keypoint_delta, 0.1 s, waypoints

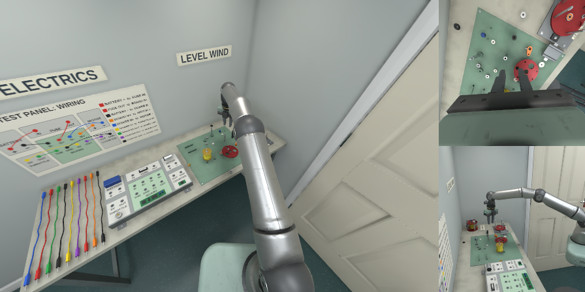R 51 549 734, 3 100 7, 89 1 -45, 28. Head 2 45. Camera 720, 0 71 70, 100 0 0

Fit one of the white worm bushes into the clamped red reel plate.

R425558495503500500497500490 E498499
